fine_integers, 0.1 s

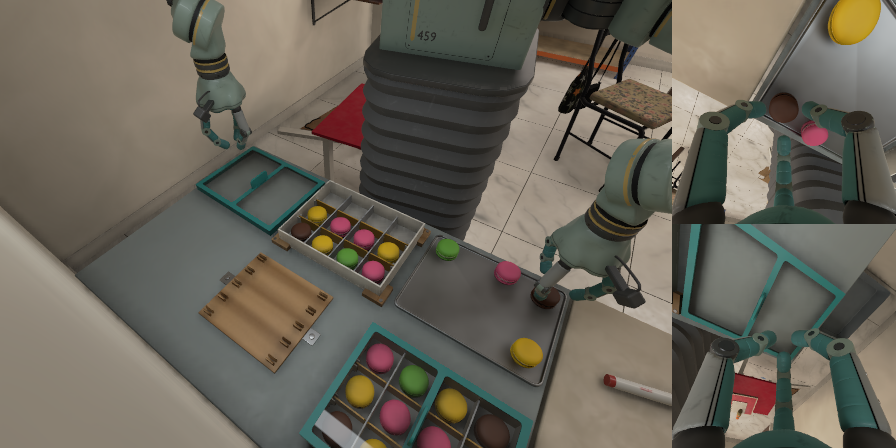R 318 -386 119, 0 0 -100, -23 -97 0, 21, tips 0 -19 147, 16 9 146, -16 9 147. L 390 285 56, 0 0 -100, 80 -60 0, 48, tips 0 32 147, 27 -16 147, -28 -16 147. Base. Camera 801 77 553, -60 -28 -75, -40 92 -2
31819,-38559,11947,-31193,3704,-38,2140,0,-1868,14654,1624,908,14641,-1641,919,14651,38982,28483,5639,28130,13957,30,4797,0,3175,14674,2744,-1608,14695,-2802,-1626,14677,0,0,0

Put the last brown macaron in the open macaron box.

31844,-38579,11932,-31188,3702,-37,2154,0,-1875,14652,1660,916,14654,-1680,917,14657,38999,28435,3728,28118,13974,34,4793,0,3140,14672,2695,-1573,14686,-2733,-1577,14676,-1,-4,-3
